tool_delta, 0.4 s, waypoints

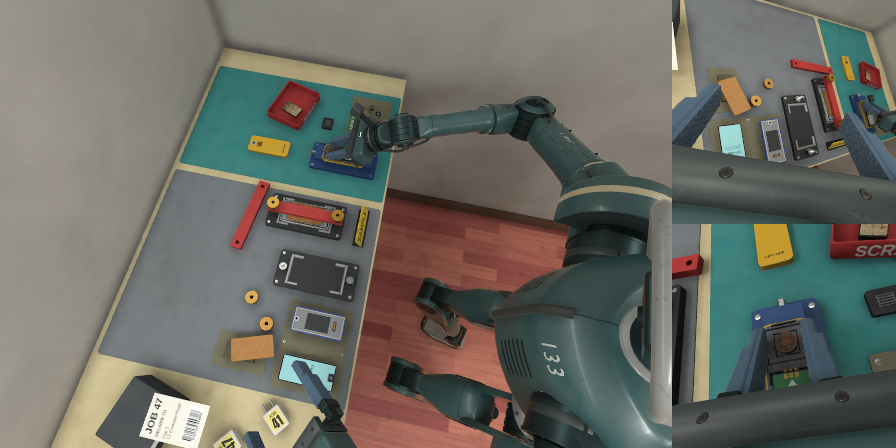R 4 791 508, -76 63 16, 21 1 98, 31. L -71 533 -63, -51 58 63, 54 -36 76, 110. Base. Camera 841, 2 94 35, 100 -2 0

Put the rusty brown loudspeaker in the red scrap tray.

R502500499500500500469 L500500500 B500500500
